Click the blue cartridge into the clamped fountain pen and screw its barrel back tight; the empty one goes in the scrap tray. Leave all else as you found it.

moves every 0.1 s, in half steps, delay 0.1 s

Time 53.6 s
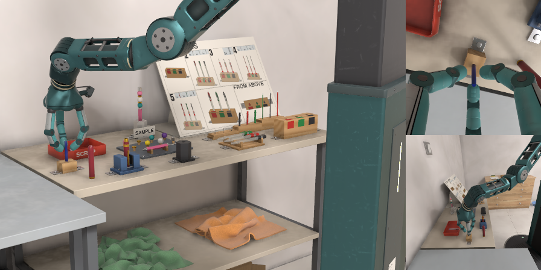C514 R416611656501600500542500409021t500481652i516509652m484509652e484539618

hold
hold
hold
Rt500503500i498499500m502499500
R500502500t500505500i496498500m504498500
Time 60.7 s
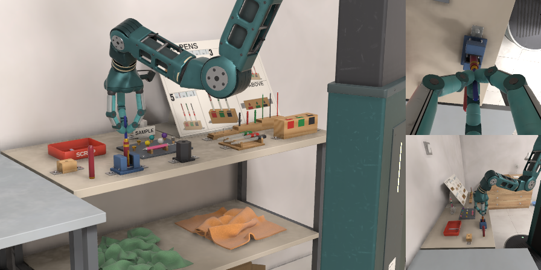C514 R453599657502600497531497405000t500494651i508505651m492505651e513560612

R500492498
hold
R500494500
hold
R500498498
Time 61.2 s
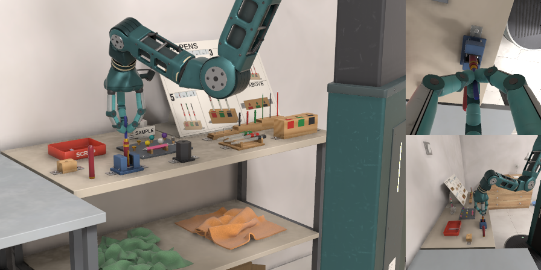C514 R453599657502600497531496405000t500494651i508505651m492505651e513560612

hold
R502498498
hold
R500500500
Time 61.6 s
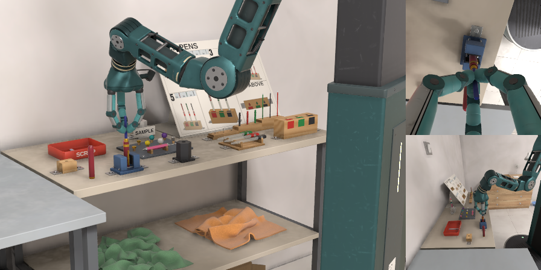C514 R453599657502600497531496405000t500494651i508505651m492505651e513560612

hold
hold
hold
R500498498t500517489i477486483m523487483
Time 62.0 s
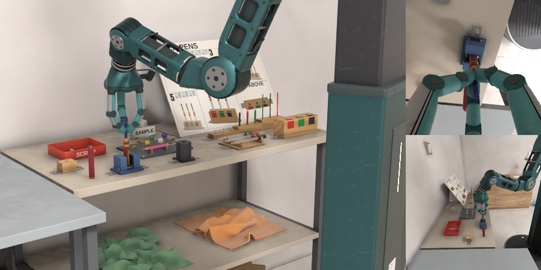C514 R453599657502600497531496405000t500494651i508505651m492505651e513560612

R500496498t500509495i488493493m512493493
R500494500t500499500i499500500m501500500
Ri501500500m499500500
Rt500499499i501501499m499501499
Rt500499499i501501499m499501499
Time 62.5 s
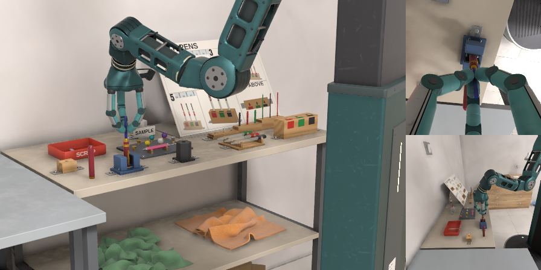C514 R453599657502600497531496405005t500492652i510506652m490506652e513559612

R500494500t500497499i502501499m498501499
R500470500t500489500i508505500m492505500
R500442500t500487501i509505501m491505501
R498426498
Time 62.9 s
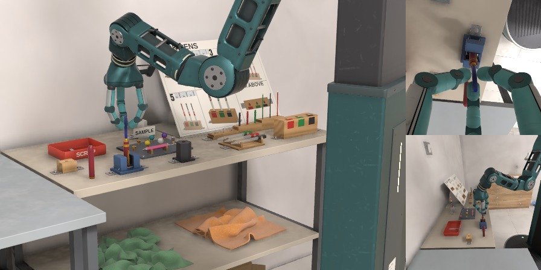C514 R453594657502600497531496405016t500485651i514508651m486508651e513559613

R492428494t500495501
R471450476502488500500
R448476457502476500500m499501500
R431500442502466502500
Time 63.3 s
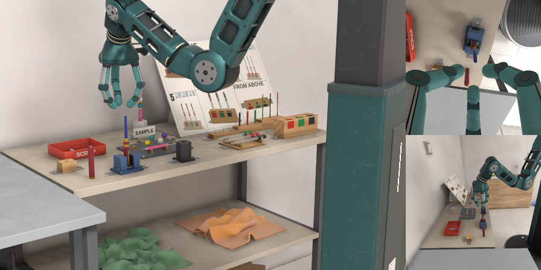C514 R449582654501600498536498407029t500477652i520511652m481511652e507557614

R427514440502464502500
R437534448502470502500
R454552461502478502500
R475572479
